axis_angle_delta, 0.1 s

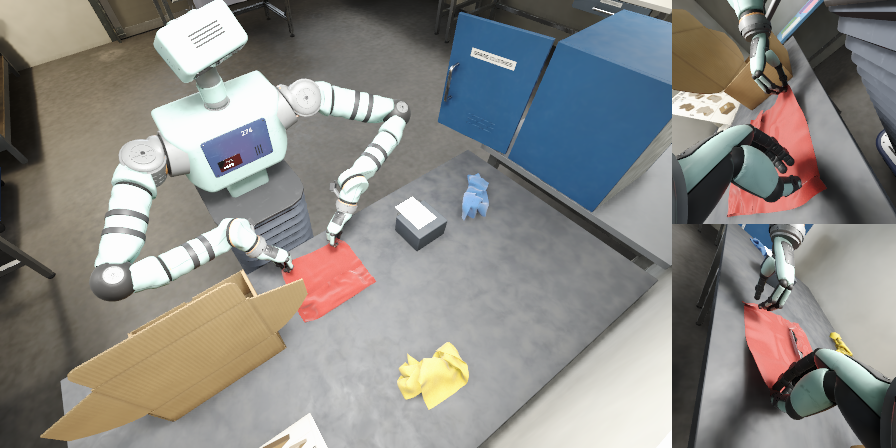R 325 -47 43, 0 0 -100, 71 70 0, 0, tips 13 36 103, 18 47 104, 3 48 104. L 331 144 36, 1 -1 -100, -42 91 -1, 13, tips 12 -26 104, 18 -52 105, 3 -52 105. Base. Camera 884 -138 925, -54 28 -79, 54 84 -7

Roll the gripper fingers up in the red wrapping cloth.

right position: 0.0 0.0 0.0; thumb: 0.0 0.2 -0.1; index: 0.0 -0.1 0.0; middle: 0.0 0.0 0.0
left position: -0.3 0.0 -0.2; rotation: -0.03 0.09 -1.00 6.0; gripper: 2.1; thumb: 0.0 0.5 0.0; index: 0.0 -0.5 0.0; middle: 0.0 -0.5 0.0
base: 0.0 0.0 0.0
